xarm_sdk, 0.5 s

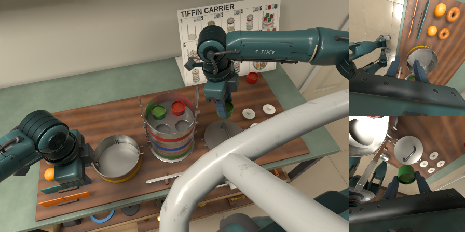R 441 -163 222, -21 -23 -95, 73 -69 1, 44. L 397 247 195, 0 -1 -100, 99 -12 0, 36. Base. Camera 129 99 748, 52 -18 -83, -35 -94 -2
right.set_servo_cartesian([441.1, -163.3, 221.7, 179.5, 18.2, 46.6])
right.set_gripper_position(340)
left.set_servo_cartesian([397.2, 246.9, 195.3, 179.8, 0.5, 83.0])
left.set_gripper_position(281)
base.move(0.0, 0.0, 0.0)

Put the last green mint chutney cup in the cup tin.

right.set_servo_cartesian([431.4, -56.4, 248.5, 179.8, 18.0, 40.6])
right.set_gripper_position(279)
left.set_servo_cartesian([397.1, 246.8, 195.1, 179.8, 0.5, 83.0])
base.move(-0.2, -0.2, 0.0)
